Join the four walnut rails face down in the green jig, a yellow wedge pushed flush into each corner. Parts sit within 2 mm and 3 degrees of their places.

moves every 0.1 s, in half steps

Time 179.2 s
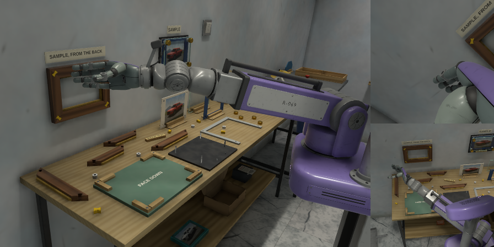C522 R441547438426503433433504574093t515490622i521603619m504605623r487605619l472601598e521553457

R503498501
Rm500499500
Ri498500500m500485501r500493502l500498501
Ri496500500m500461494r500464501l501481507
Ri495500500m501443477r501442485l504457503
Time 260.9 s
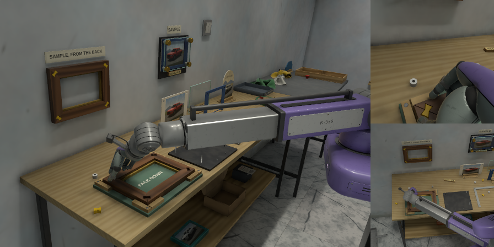C522 R449633464456589489483503598015t515523622i515572623m506535583r491531574l482532566e504587449

R499488518509500500500m500501503l500501502
R498492525512500501500m500501503r500500502l500501502
R498498525512500503500r500500502l500501502
R498504516m500501502
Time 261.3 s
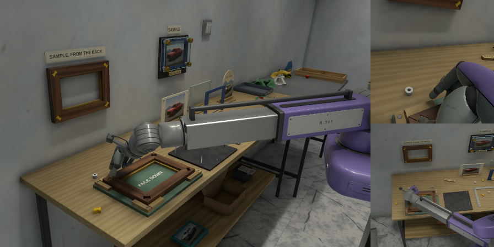C522 R448632469455589496483496598016t515523622i515572623m506536586r492531577l481533568e503588450

R500508509r500500502
R502510504l501500502
R503508501
hold
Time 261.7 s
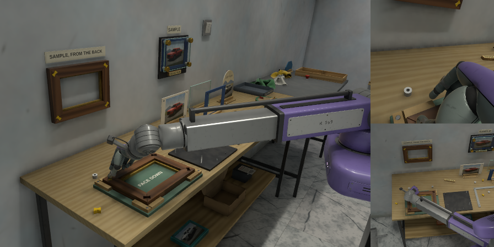C522 R448634469454589496483495598015t517525621i515572623m506537587r492531579l482533570e503589450

R500502500
R500496500502500499500t497498500
R500494500t496497501
R500494500
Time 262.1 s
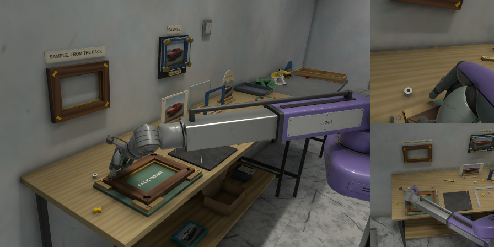C522 R448633469455589497483495598016t515523622i515572623m506537587r492531579l482533570e503589450

hold
hold
R503496501500498500500
R504486498500494500500
R502478495498490501500
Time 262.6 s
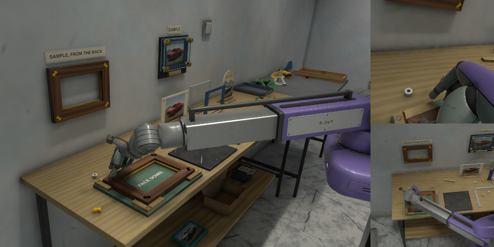C522 R448632469455589496481495598017t514522622i515572623m506537587r492531579l482533570e504588450

R501474488498484501500t501501499
R500476485498476501500
R500480480498466501500t501501500
R500484476498462501500
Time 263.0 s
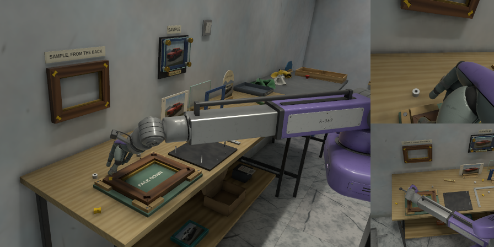C522 R448628465456589488466496594016t514523622i515572623m506537587r492531579l482533570e507584452

R499488474497460499500
R499490474497458499500
R500494476497458499500
R499494474498458501500
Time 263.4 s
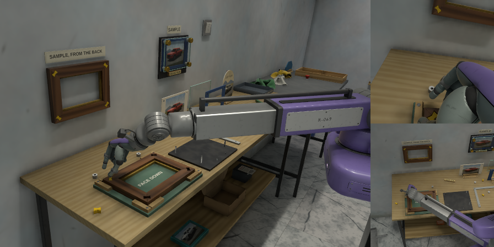C522 R447627460461589476443497582016t515523622i515572623m506537587r492531579l482533570e510583457

R499496472497460499500
R499496474497460499500
R498498475497460499500
R498498475497458499500
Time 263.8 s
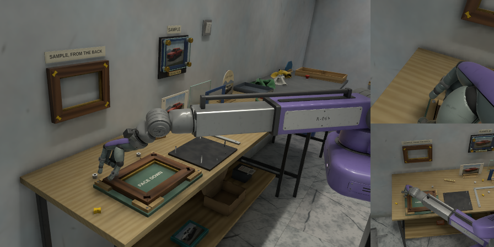C522 R447627453472589465420499560016t515523622i515572623m506537587r492531579l482533570e510582461

R499500472497458499500
R499500472497458499500
R499502472499458498500
R497502473499458498500
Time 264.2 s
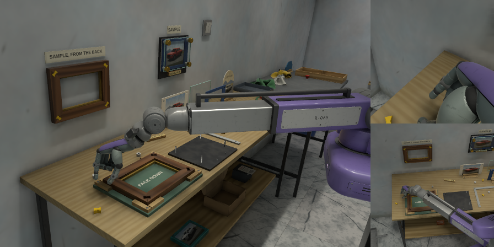C522 R446627447484589457406500535016t515523622i515572623m506537587r492531579l482533570e507582466

R498504470499458498500
R498506470499458498500
R499508472499458498500
R497510473498460496500
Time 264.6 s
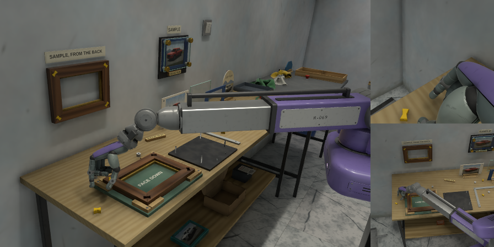C522 R446629441498589455400501506016t515523622i515572623m506537587r492531579l482533570e500584468

R498512475498464496500
R499512478499468498500
R500514485500476500500
R501516487500482500500
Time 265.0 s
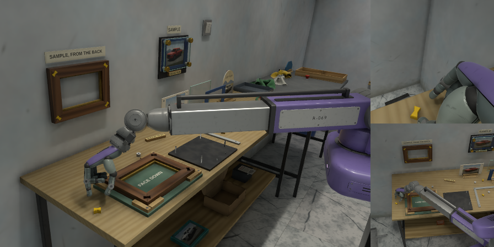C522 R446632436510589456401503484016t515523622i515572623m506537587r492531579l482533570e493586469

R500516491500488500500
R500512496
R503506501500498500500
hold
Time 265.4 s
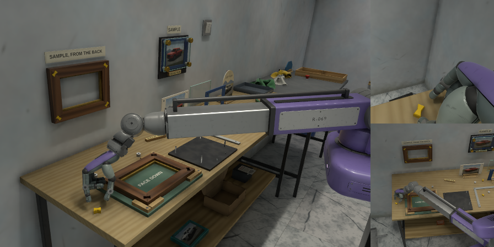C522 R445635435512589456402503479016t515523622i515572623m506537587r492531579l482533570e491589469

R503498501
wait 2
R502498499
R502502495
R503504492
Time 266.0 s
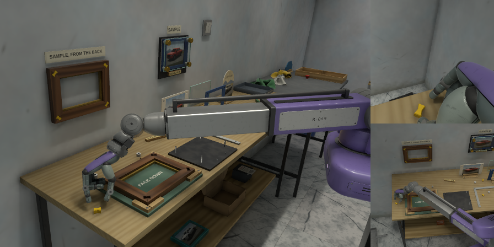C522 R446635434513589456402503478016t515523622i515572623m506537587r492531579l482533570e491589469

R505504491499500498500
R503504492
R503506492
R502506495
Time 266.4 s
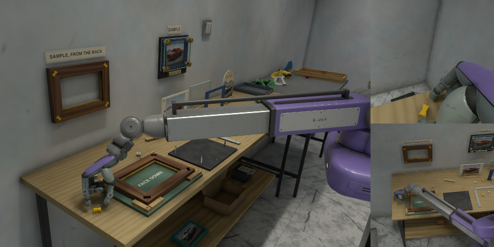C522 R446637432513589456402504478016t515523622i515572623m506537587r492531579l482533570e491590467

R503504497
R503504497
R503504497
R502504499
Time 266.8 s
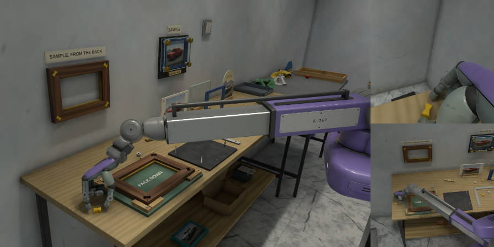C522 R446639431513589456402504478016t515523622i515572623m506537587r492531579l482533570e491592466

R501506502
R501508502
R503508501
R503508501
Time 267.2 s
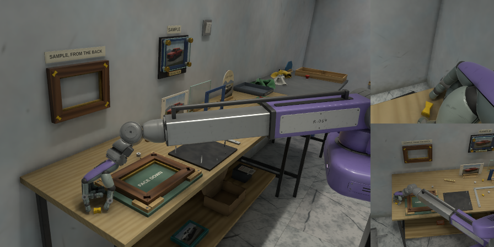C522 R446641431513589456402504478016t515523622i515572623m506537587r492531579l482533570e491594466

hold
R503502501
R503502501i500502500
R503504501t501505499i501497500m500499498r500499498l500499499
R503496501t501507498i501495499m500498496r500499496l501499496
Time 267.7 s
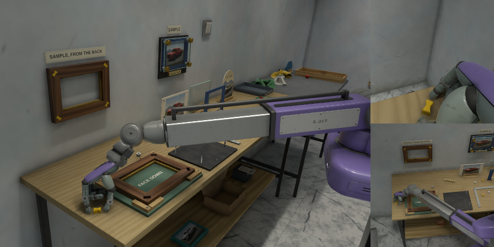C522 R446642431513589456402504478016t515524622i515572623m506536586r492531578l482532570e491595466

Rm500498496
R502496499i500496500m500498496r500499496l501499496
Rm500498496r500499496l501499496
Rm500498496r500499496
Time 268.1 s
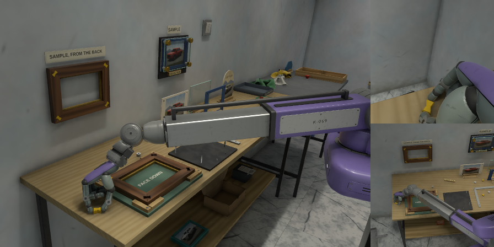C522 R446642431513589456402504478005t516530620i516567623m507534581r492530574l483531565e491594466

Ri500498499m500499496r500499496l501500497
Rt499498502i499502500m500503507r499502506l499502507
R503494501t499501502i499499500l499502508
R503492501i500496500
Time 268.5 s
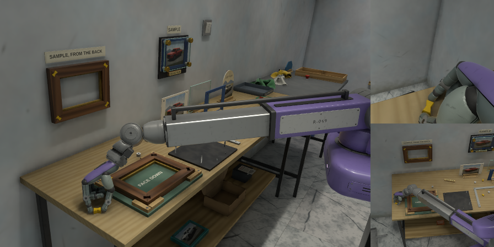C522 R446641431513589456402504478006t515530622i515566622m507536586r491531578l482532569e491594466

Rt500504500i501494499
Ri500502500r500500499
Rt501508498i500499500m500499498r501499496l501499499
Ri500497500m500498496l501499496
